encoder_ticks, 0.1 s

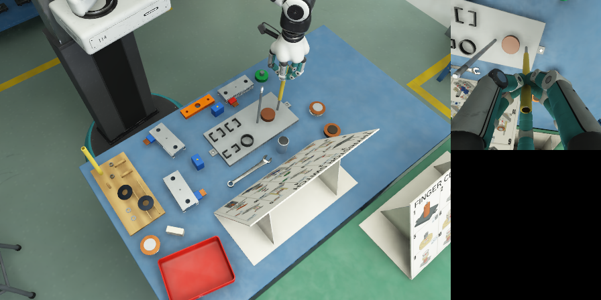R joints -28 41 81 0 58 -16, 616 294 201, 1 0 -100, 72 70 0, 7, tips 0 -11 146, 11 -3 147, 7 10 146, -7 10 146, -11 -3 147. Torso joints 723. Base. Camera 1035 -326 1025, -36 33 -87, 67 74 0
1731,2511,2968,2046,2708,1864,7,0,-11,146,11,-3,147,7,10,146,-7,10,146,-11,-3,147,723,0,0,2048

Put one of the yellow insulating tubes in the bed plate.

1730,2540,2977,2045,2667,1865,0,0,2,138,-11,6,131,-5,-10,132,6,-9,131,12,6,131,723,0,0,2048
